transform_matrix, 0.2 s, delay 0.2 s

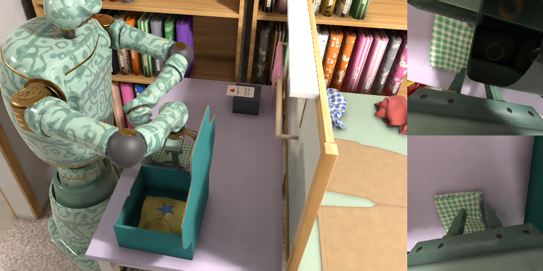R 434 -58 42, 0 10 -99, 1 -99 -10, 42. L 336 -60 42, 7 10 -99, 1 -99 -10, 42. Base. Camera 675 -936 944, -12 74 -66, 99 17 0
right matrix: 1.000 0.006 -0.002 0.434 0.006 -0.995 0.101 -0.058 -0.001 -0.101 -0.995 0.042; gripper: 0.042
left matrix: 0.997 0.010 0.074 0.336 0.002 -0.995 0.105 -0.060 0.074 -0.104 -0.992 0.042; gripper: 0.042
base: 0.000 0.000 0.000

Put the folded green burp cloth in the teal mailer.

right matrix: 1.000 0.006 -0.001 0.435 0.006 -0.999 0.033 -0.029 -0.001 -0.033 -0.999 0.050
left matrix: 0.997 0.010 0.078 0.338 0.007 -0.999 0.040 -0.031 0.078 -0.039 -0.996 0.051
